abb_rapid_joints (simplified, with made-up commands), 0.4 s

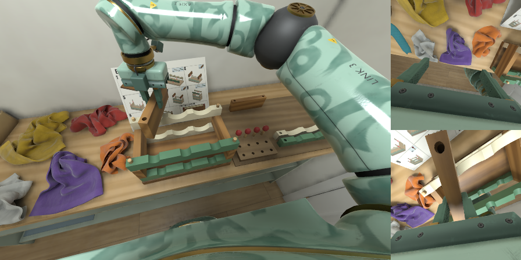R joints 108 1 -90 75 -117 115 53, 473 49 271, 0 -1 -100, -29 -96 1, 26. L joints 136 67 -109 86 156 -138 72, 450 457 370, 0 0 -100, 0 -100 0, 110. Torso joints 338. Base. Camera 139 -15 547, 59 -12 -80, -20 -98 0
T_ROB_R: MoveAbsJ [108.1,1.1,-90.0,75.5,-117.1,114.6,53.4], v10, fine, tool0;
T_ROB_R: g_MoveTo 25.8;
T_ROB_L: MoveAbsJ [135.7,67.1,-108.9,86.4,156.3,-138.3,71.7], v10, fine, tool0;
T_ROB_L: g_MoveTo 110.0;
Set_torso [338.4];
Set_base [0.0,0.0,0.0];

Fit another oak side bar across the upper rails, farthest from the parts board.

T_ROB_R: MoveAbsJ [109.1,-11.3,-89.4,69.9,-115.0,112.9,46.0], v300, fine, tool0;
T_ROB_R: g_MoveTo 0.0;
Set_base [0.0,0.1,0.0];
